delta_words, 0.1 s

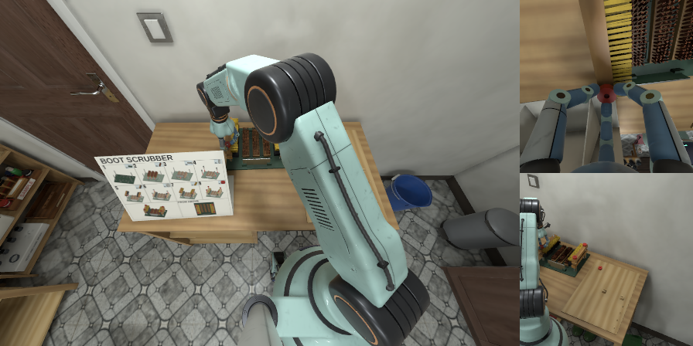R -142 596 460, -1 100 1, 81 1 -59, 25, tips 0 -20 146, 18 11 147, -18 10 146. Base. Head 0 62. Camera 741, 0 88 47, 100 0 0

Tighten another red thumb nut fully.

R right 0 cw 6 close 15t500506498i492496496m507495496 B500500500
